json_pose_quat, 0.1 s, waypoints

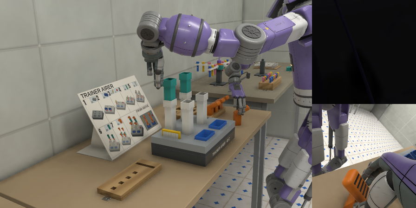R 240 -193 73, 1 0 -100, -22 98 0, 44, tips 15 17 124, 23 77 126, 7 76 125, -10 40 66. L 531 366 333, 0 0 -100, -19 98 0, 20, tips 15 -29 124, 23 -64 126, 6 -64 125, -10 -40 66. Base. Camera 299 1413 563, 22 -94 -27, -98 -22 -4
{"right": {"position": [0.240, -0.193, 0.073], "rotation": [0.004, -0.111, 0.994, 0.001], "gripper": 0.044, "thumb": [0.015, 0.017, 0.124], "index": [0.023, 0.077, 0.126], "middle": [0.007, 0.076, 0.125], "ring": [-0.010, 0.040, 0.066]}, "left": {"position": [0.531, 0.366, 0.333], "rotation": [0.000, -0.094, 0.996, -0.001], "gripper": 0.020, "thumb": [0.015, -0.029, 0.124], "index": [0.023, -0.064, 0.126], "middle": [0.006, -0.064, 0.125], "ring": [-0.010, -0.040, 0.066]}, "base": [0.000, 0.000, 0.000]}

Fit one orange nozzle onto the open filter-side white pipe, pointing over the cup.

{"right": {"rotation": [0.003, -0.111, 0.994, 0.000], "gripper": 0.038, "thumb": [0.015, 0.022, 0.125], "index": [0.023, 0.071, 0.126], "middle": [0.007, 0.071, 0.125]}, "left": {"rotation": [0.008, -0.094, 0.996, -0.001], "thumb": [0.014, -0.029, 0.124], "middle": [0.006, -0.066, 0.125]}}
